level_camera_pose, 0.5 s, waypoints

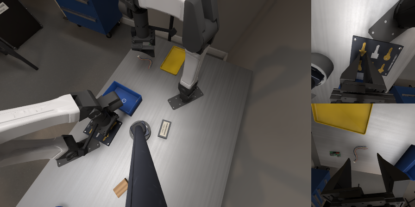R -10 479 482, 2 100 1, -4 2 -100, 75. L -238 581 71, -5 99 -10, -90 0 44, 15. Camera 619, 0 93 36, 100 0 0
R497620370502600501496502400075 L441645268495599490410500544015

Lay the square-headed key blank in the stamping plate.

L445637276501599487402503517015
